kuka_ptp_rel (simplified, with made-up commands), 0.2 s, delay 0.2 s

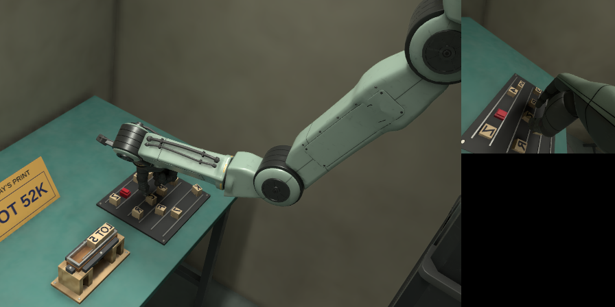R joints -16 19 66 -36 -95 104, 590 14 74, 0 0 -100, 3 -100 0, 15, tips 19 32 149, 20 80 150, 7 52 89, -13 48 79. Torso joints 735. Camera -24 809 1038, 36 -69 -63, -80 -58 18

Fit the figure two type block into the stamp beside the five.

PTP_REL {A1 0.10, A2 -0.10, A3 0.19, A4 0.19, A5 0.08, A6 -0.10}
GRIP(15.1)
